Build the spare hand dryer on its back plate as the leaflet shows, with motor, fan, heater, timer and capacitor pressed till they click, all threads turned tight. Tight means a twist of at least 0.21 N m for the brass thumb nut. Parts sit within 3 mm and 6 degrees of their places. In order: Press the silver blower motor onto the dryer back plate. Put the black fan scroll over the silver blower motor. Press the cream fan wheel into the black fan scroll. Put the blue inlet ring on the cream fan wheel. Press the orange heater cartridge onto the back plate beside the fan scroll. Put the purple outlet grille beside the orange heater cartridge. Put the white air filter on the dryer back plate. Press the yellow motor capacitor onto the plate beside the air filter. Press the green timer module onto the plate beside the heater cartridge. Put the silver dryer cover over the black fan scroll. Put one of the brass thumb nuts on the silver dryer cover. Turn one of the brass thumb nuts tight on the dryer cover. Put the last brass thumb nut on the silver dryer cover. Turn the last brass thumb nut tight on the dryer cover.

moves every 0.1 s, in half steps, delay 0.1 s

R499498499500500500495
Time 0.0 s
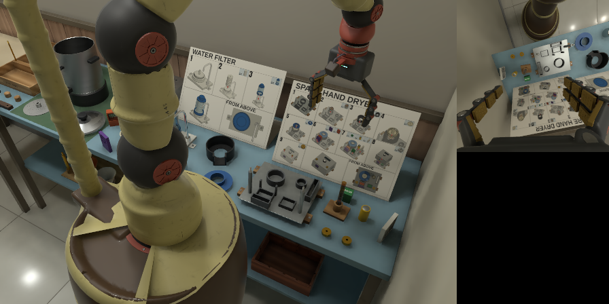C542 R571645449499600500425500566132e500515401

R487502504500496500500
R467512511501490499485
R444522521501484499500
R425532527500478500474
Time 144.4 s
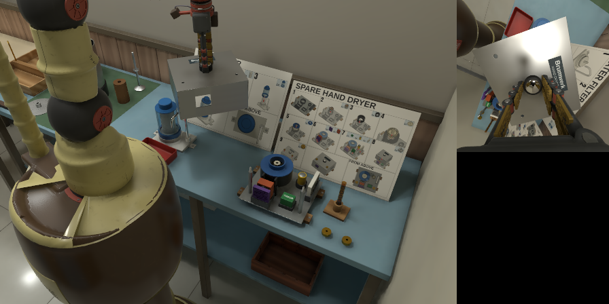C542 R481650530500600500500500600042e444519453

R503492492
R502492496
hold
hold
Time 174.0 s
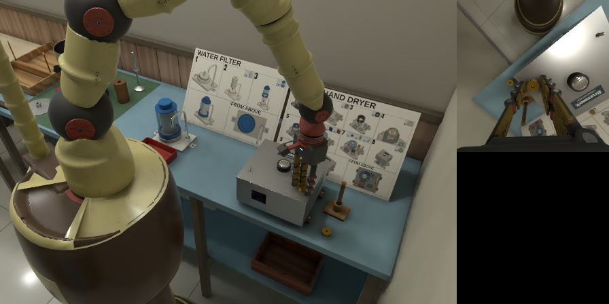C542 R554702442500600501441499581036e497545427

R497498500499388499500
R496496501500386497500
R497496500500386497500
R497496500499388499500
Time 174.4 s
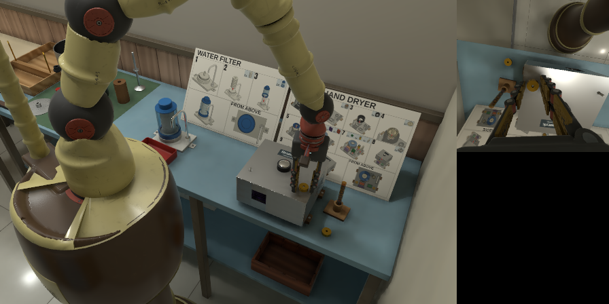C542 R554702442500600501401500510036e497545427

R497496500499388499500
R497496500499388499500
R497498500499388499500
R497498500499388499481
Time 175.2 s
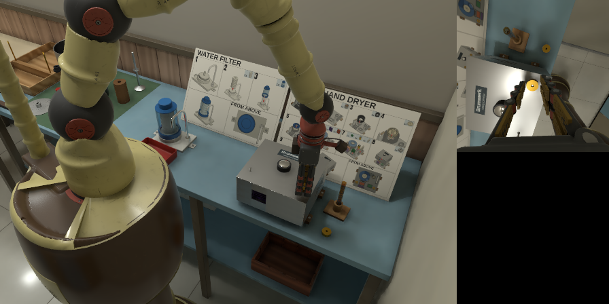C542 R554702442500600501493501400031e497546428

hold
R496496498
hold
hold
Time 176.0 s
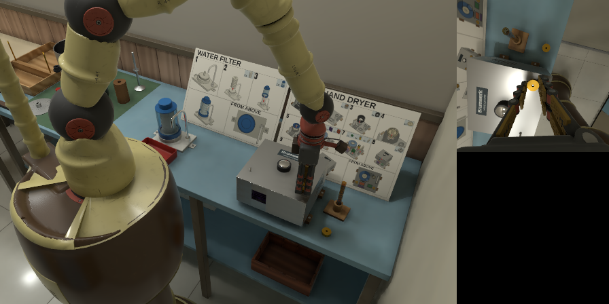C542 R554702442500600501457501410026e497546428

R496496498500614500500
R496496498501614501500
R496496498501616501500
R495496497501616501500
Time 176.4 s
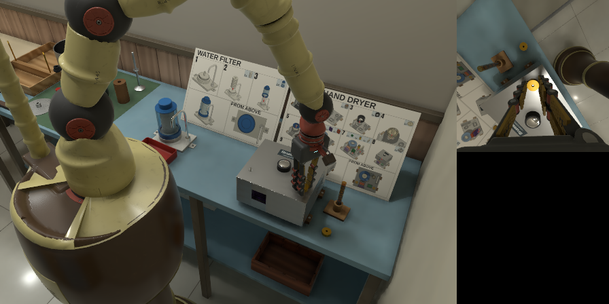C542 R554702442500600501408500461026e497546428

R495496497501614501500
R495496497500614503500
R495496497500614503500
R495496497500614503500
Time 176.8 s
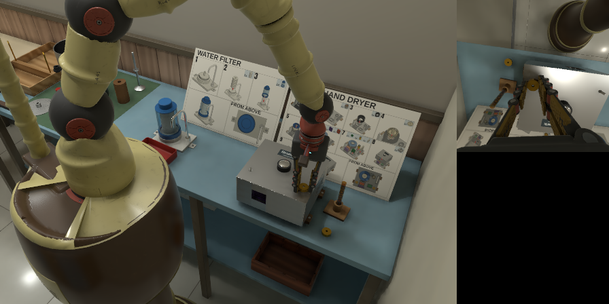C542 R554702442500600501410500543026e497545428

R495496497500616503500
R496496498501616501500
R494496500501614501500
R494496500501614501500
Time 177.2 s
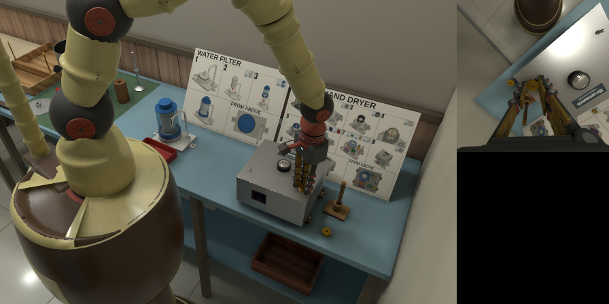C542 R554702442500600500481500598026e497546428

R496496498503614503500
R496496498503614500500
R494496500501616501500
R494496500501616501500
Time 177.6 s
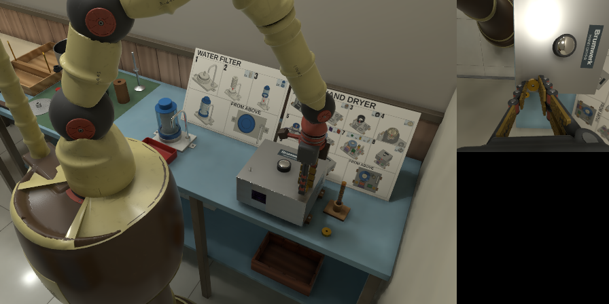C542 R554702442499600500559500580026e498546428

R496496498501614501500
R496496498500614500500
R496496498500614500500
R496496498500616500500
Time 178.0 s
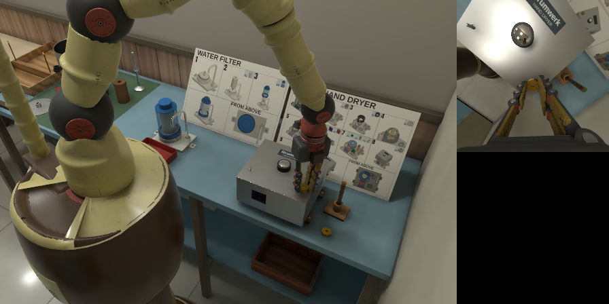C542 R554702442499600501599501510026e498546427

R496496498501616501500
R496496498501614501510
R496496498500614503500
R497496500500606503500
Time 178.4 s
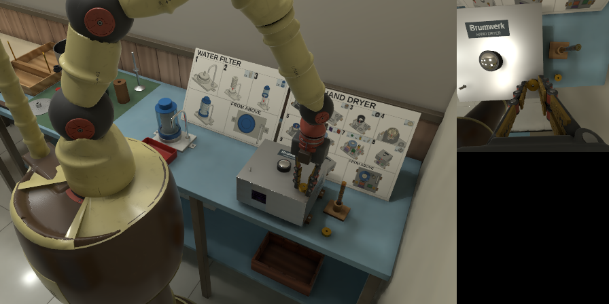C542 R554702442500600502581501441026e498545427

R496496498501568501500
R496496498500528500500
R497496500
hold
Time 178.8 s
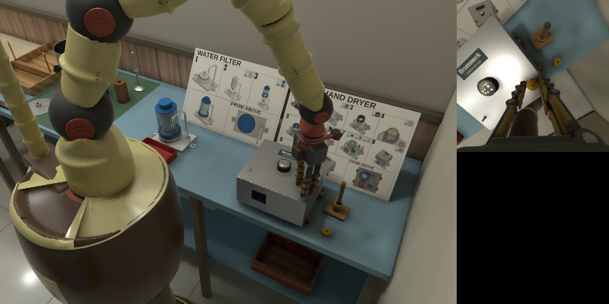C542 R554702441500600501541501409036e498545427

hold
hold
hold
hold
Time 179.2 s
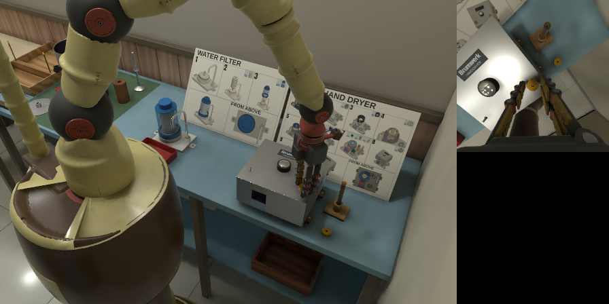C542 R554702442500600501541501409036e498545428

R497496500500454500500
R497496500500406500500
R497496500499388499500
R497496500499388499500
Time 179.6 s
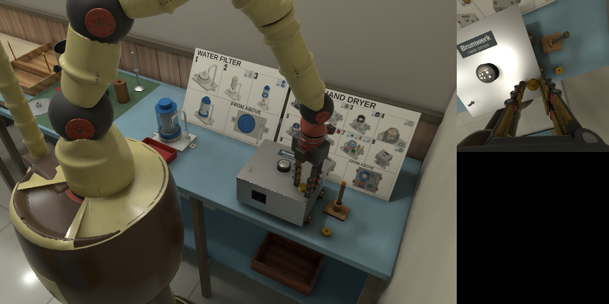C542 R554702442500600501582501443036e498545428

R497496500499388499500
R497496500499388499500
R496496498499388499500
R496496498499388499500
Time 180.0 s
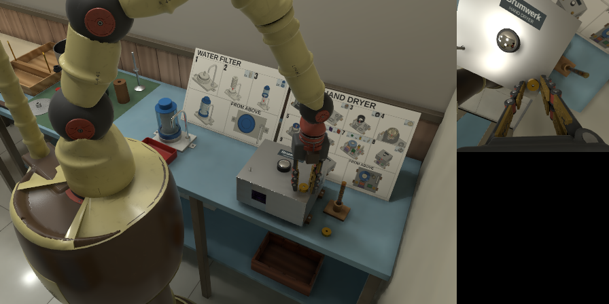C542 R554702442500600501599500512036e498545428

R497498500499388499500
R497496500499388499500
R497496500500388500500
R497496500500388500500
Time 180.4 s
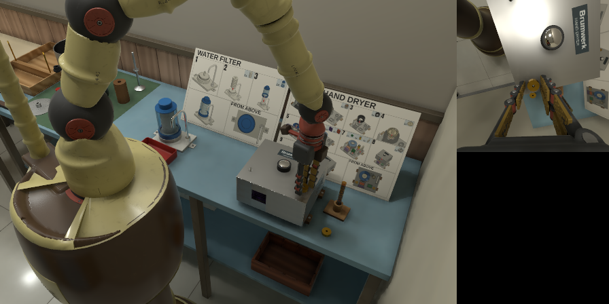C542 R554702442500600501549499587036e497545428

R499498499499388499500
R497496500499388499500
R497496500499386499500
R497496500499386499500
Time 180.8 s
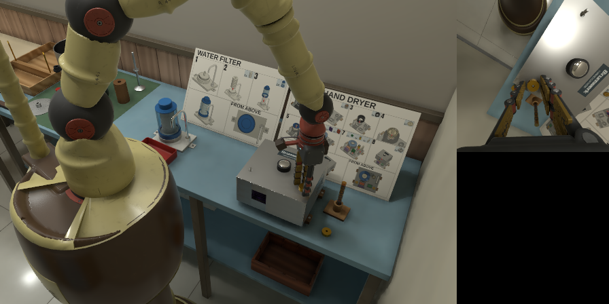C542 R554702442500600501479499598036e498545428

R497496500499388499500
R497496500500388497500
R497496500500388497500
R497496500499388499500
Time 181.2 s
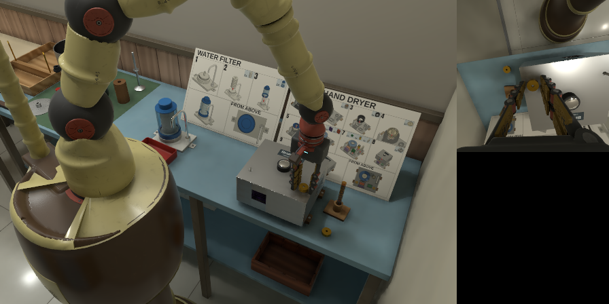C542 R554702442501600502408500540036e497545427

R497496500499388499500
R497498500499388499500
R497498500499388499500
R497496500499388499500
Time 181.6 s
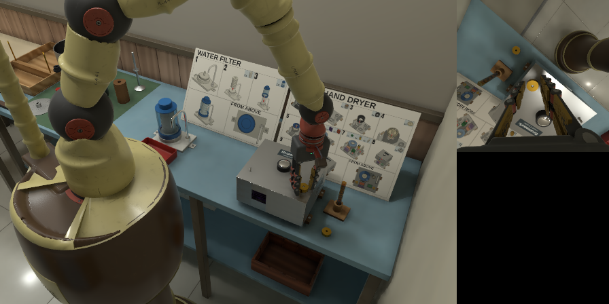C542 R554702442500600502409501459036e497546427

R497496500499388499500
R497496500500388497481
R494496500500388497500
R496496498499396499500
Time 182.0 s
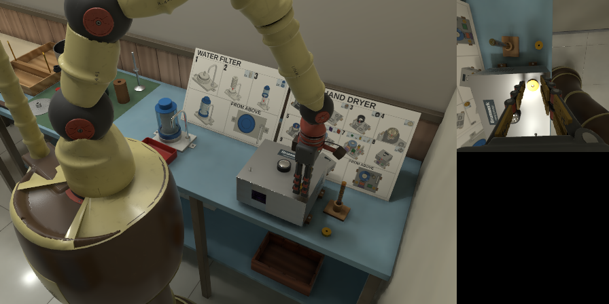C542 R554702442500600502469502405036e497546427

R497496500499434499500
R497496500500476500500
R497498500500496500500
hold
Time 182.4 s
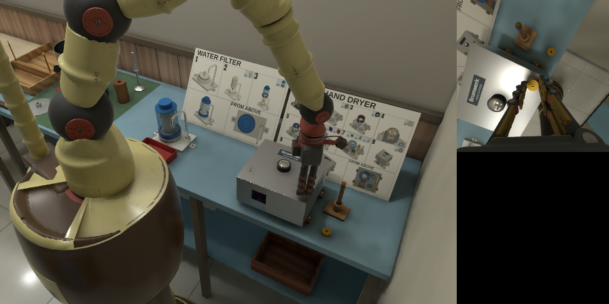C542 R554702442500600502498502400027e497546427

hold
hold
R496496498500544500500
R496496498501588501500
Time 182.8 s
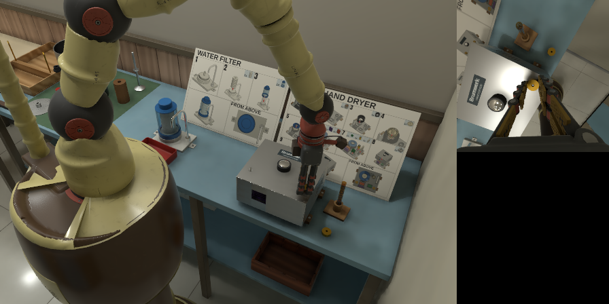C542 R554702442500600502486502401026e497546427

R496496498501604501500
R496496498501606501500
R496496498501608501500
R496496498501608501500
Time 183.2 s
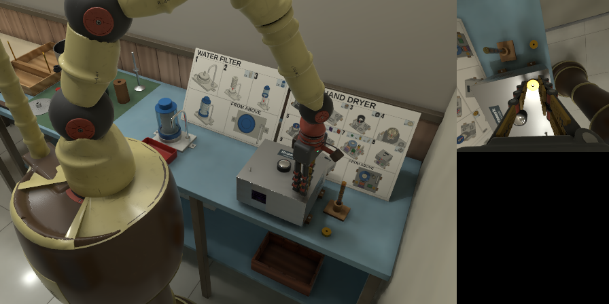C542 R554702442500600501428501431026e497545427

R496496498501606501500
R496496498501606501500
R495496497501608501500
R495496497501608504500
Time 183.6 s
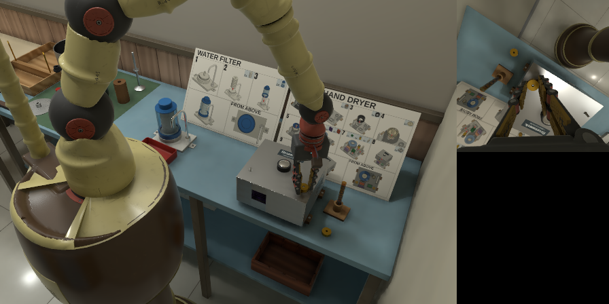C542 R554702442501600501400501502026e497545427

R495496497501606504500
R495496497501606504500
R496496498500608503500
R496496498503608503500
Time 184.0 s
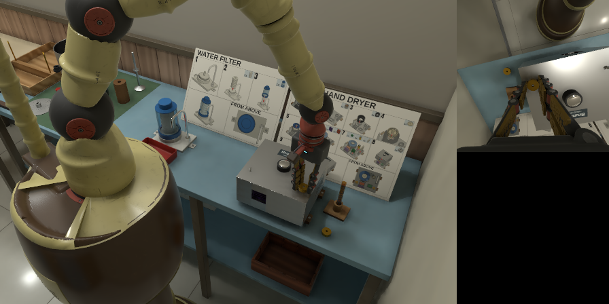C542 R555702442501600501430500571026e497545427

R496496498503608503500
R494496500503606503500
R494496500503606503500
R494496500503606503500
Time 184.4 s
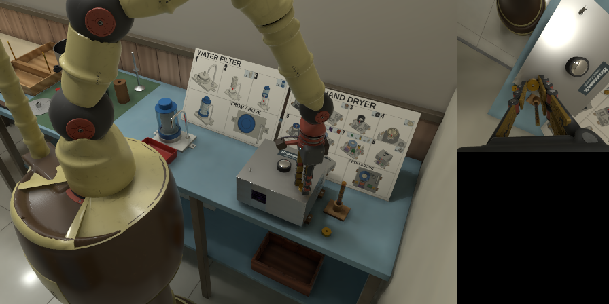C542 R554702442500600501501499600026e498545427

R494496500501608501500
R494496500501608501500
R494496500501606501500
R496496498501606501500
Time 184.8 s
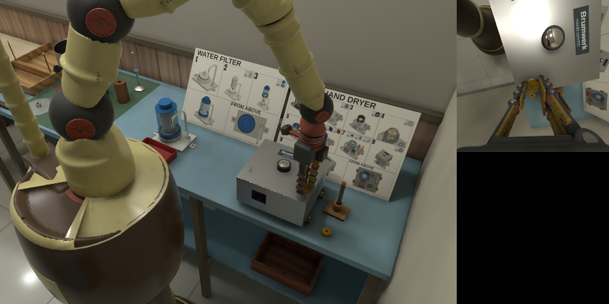C542 R554702442500600501578499563026e498545428

R496496498501606501500
R496496498501606501500
R497496500501606501500
R497496500501606501500
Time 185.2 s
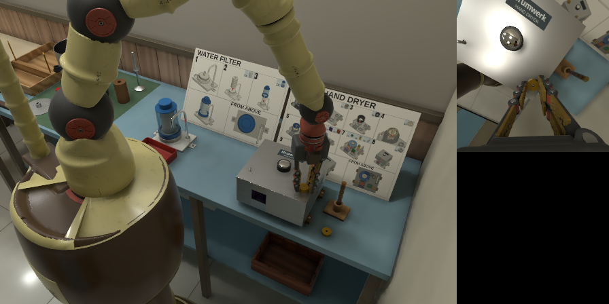C542 R554702442500600501600500499026e498545428

R497496500501604501500
R497496500501604501510
R497496500503606503500
R497496500503598503500
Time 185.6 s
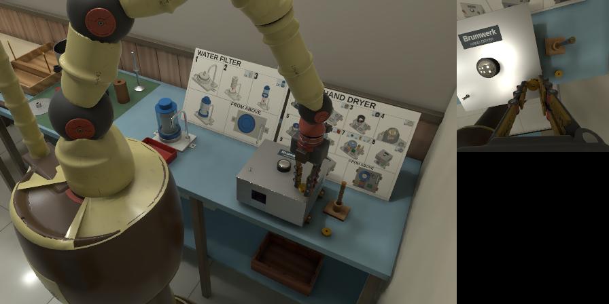C542 R554703442501600501564501423026e498545428

R496496498501562501500
hold
R497496500500504500500
hold
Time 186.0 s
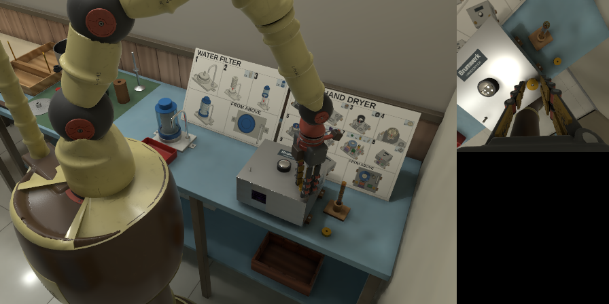C542 R554702442500600501540501408036e498545427

hold
hold
R497496500500456500500
R497496500500412500500
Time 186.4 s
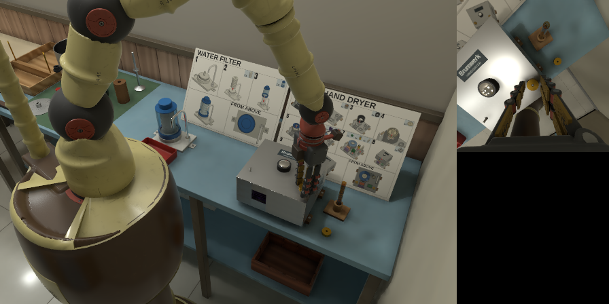C542 R554702442500600501543501410036e498545427

R497496500499396499500
R497496500499396499500
R497496500499396499500
R497496500499394499500
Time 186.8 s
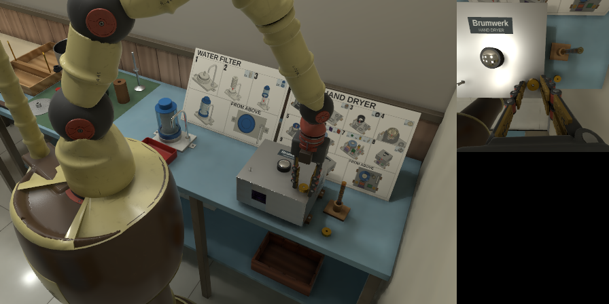C542 R554702442500600501596500473036e498545428

R497496500500394497500
R497496500500396500500
R496498498499396499500
R497498500499394499500
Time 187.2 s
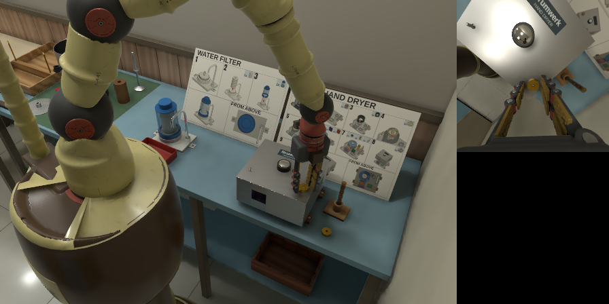C542 R554702442500600501592500540036e498545428

R497496500499394499500
R497496500499396499500
R496496498499396499500
R496496498499396499500
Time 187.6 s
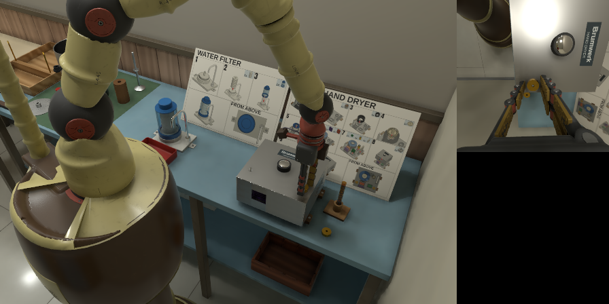C542 R554702442500600501537499593036e498545428

R497496500499394499500
R497498500500394500500
R497498500500396500500
R497496500499396499500
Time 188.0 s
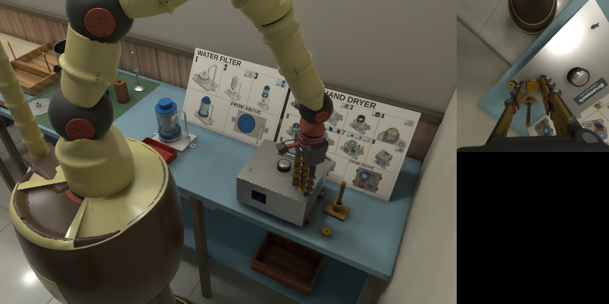C542 R554703442500600501452499588036e498545427

R497496500500396497500
R497496500500394497500
R497496500499394499500
R497496500499396499500
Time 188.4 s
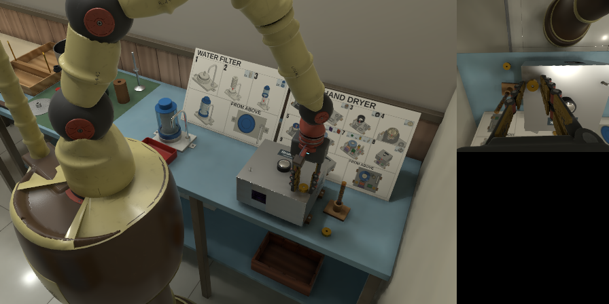C542 R554702442500600502404500528036e498545427

R497498500499396499500
R497496500500396497500
R497496500500396497500
R497496500499394499500
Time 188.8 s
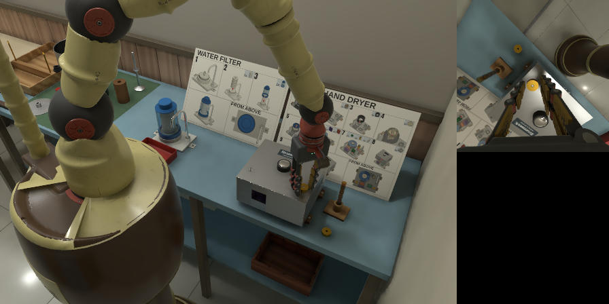C542 R554702442500600502412501453036e497545427

R497496500499394499500
R497496500499396499481
R497496500499396499500
R497496500500402497500
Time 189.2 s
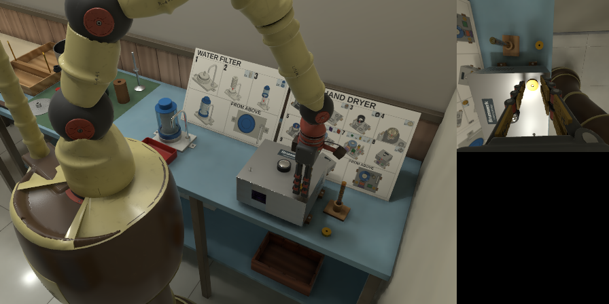C542 R554702442500600501470501405036e498546427

R497496500501438499500
R496498498500478500500
hold
hold
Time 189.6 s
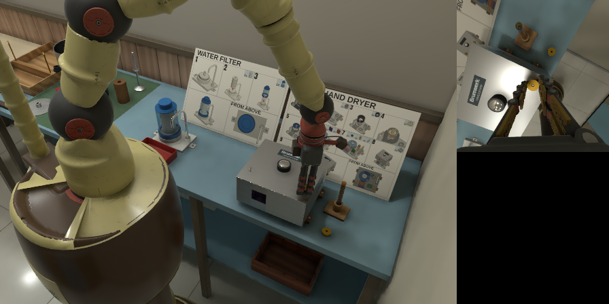C542 R554702442500600502497502400027e497546427

hold
hold
R496496498500544500500
R496496498500588500500
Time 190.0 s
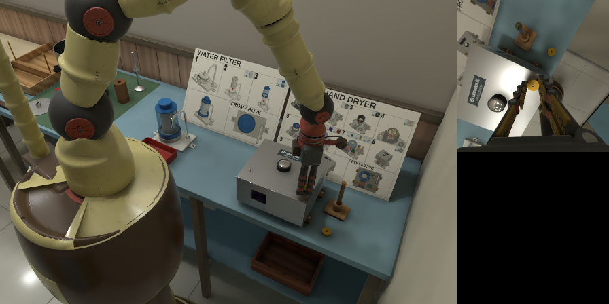C542 R554702442500600502494502400026e497546427

R496496498501606501500
R496496498501608501500
R496496498500610503500
R496496498500610503500
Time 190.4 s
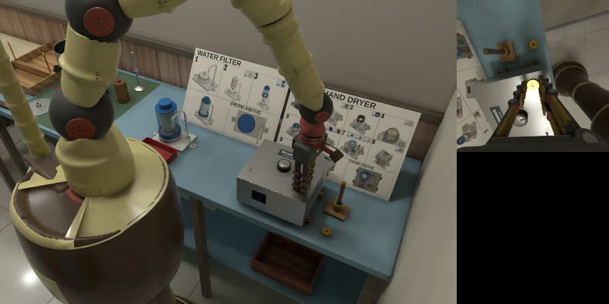C542 R554702442501600501427501432026e497545427

R496496498503608503500
R495496497501608501500
R495496497500608503500
R496496498500608503500
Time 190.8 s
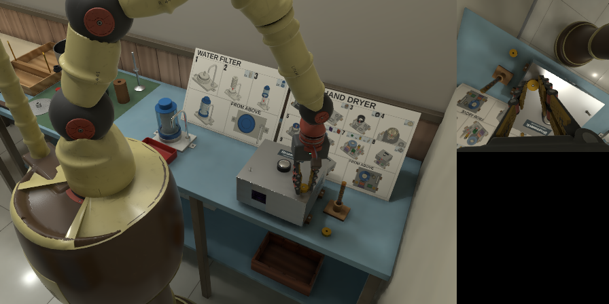C542 R554702442501600502401500514026e497545427

R496496498501608504500
R496496498501608504500
R496496498503610503500
R494496500503610503500
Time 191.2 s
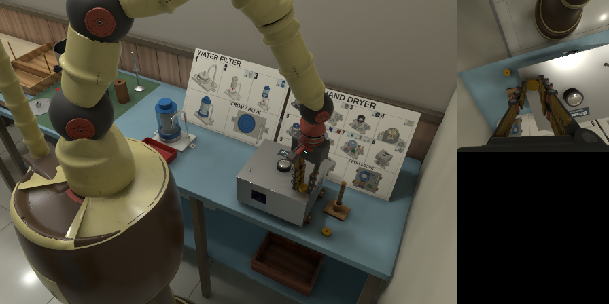C542 R554702442500600501441499581026e498545427

R494496500503608503500
R494496500503608503500
R494496500503608503500
R494496500503606503500
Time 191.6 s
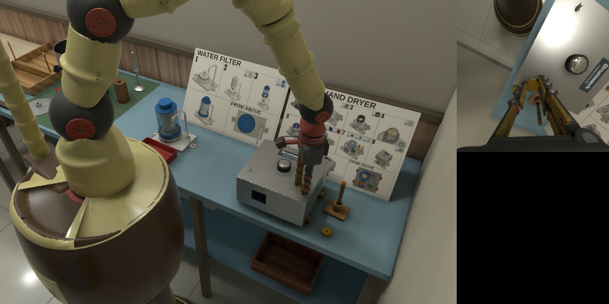C542 R554702442500600501517499599026e498545428

R496496498503606503500
R496496498501608501500
R496496498501608501500
R497496500501606501500
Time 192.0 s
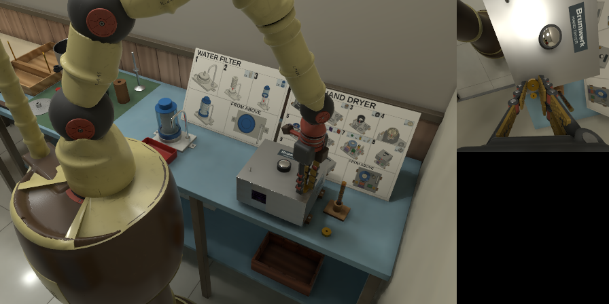C542 R554703442500600502582499558026e498545427

R497496500501592501500
R497496500501576501500
R497496500501570501500
R497496500501566501500
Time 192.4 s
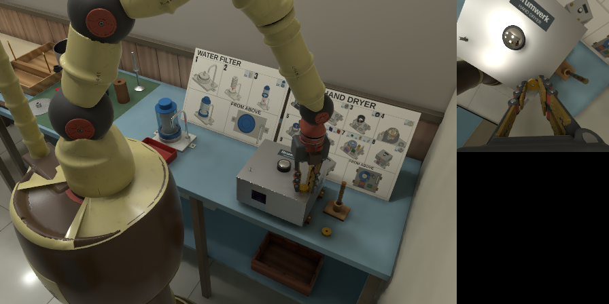C542 R554703442500600502600500501026e498545427

R497496500499552501500
R497496500500490500500
hold
hold
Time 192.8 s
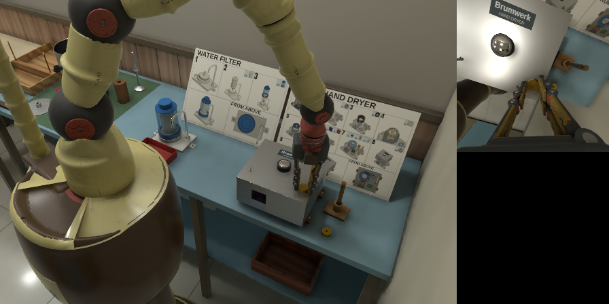C542 R554703442500600503600501493026e498545427

hold
hold
R497496500500518500500
R497496500500538500500
R497496500500548500500
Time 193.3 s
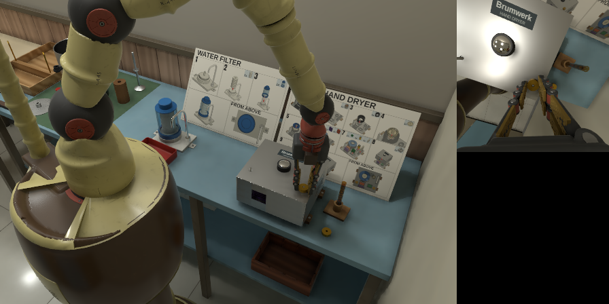C542 R554703442500600503598501481026e498545427

R497496500500546500500
R496496498500530500500
hold
hold
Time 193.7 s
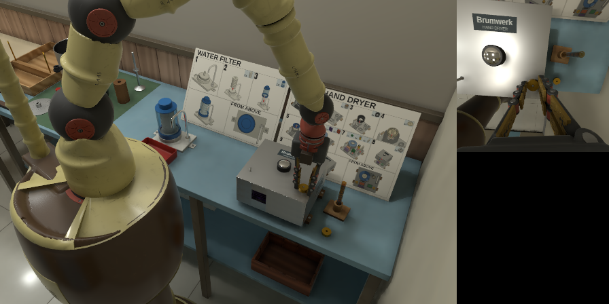C542 R554703442500600503592501461026e498545427

R496496498500502500510
hold
hold
hold
hold
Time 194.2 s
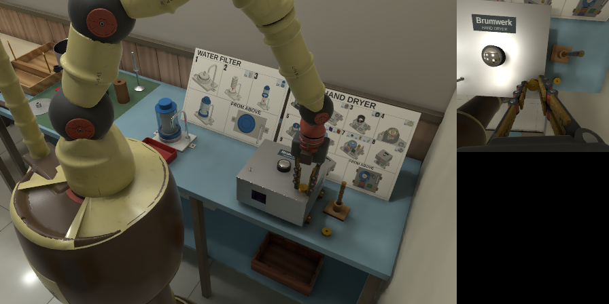C542 R554703442500600503592501460031e498545427

hold
hold
hold
hold
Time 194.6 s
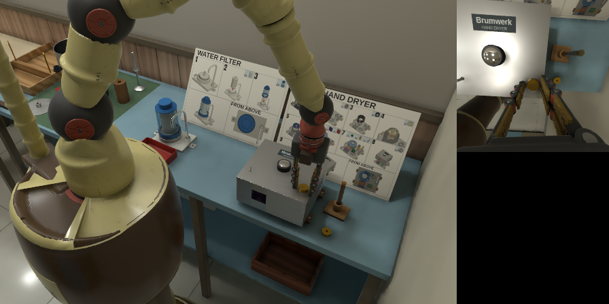C542 R554702442500600502592501460037e498545427

hold
R497472500
R497448500
R500436497499494499500
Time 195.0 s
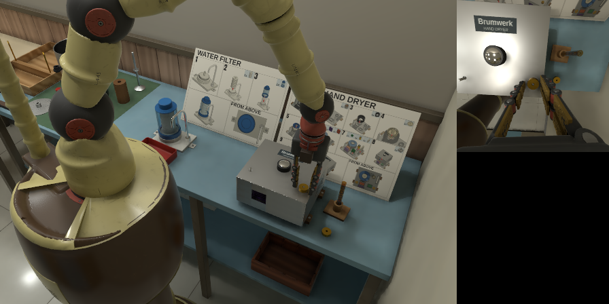C542 R555697442501600503592500460037e496542427

R500446492497486500500
R509466486497478500500
R515488484499470501503
R517500483499464501500
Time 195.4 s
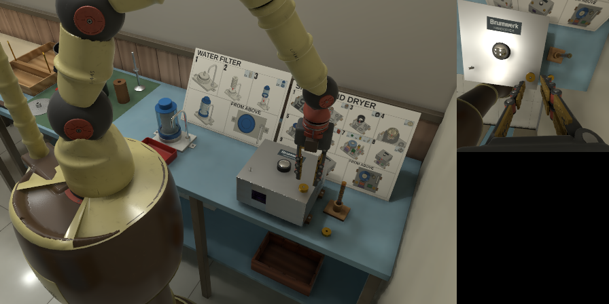C542 R556690440501600501596499472037e493538425

R518502481500464500500
R515500481499464499500
R511500479499464499505
R512498481499464499500
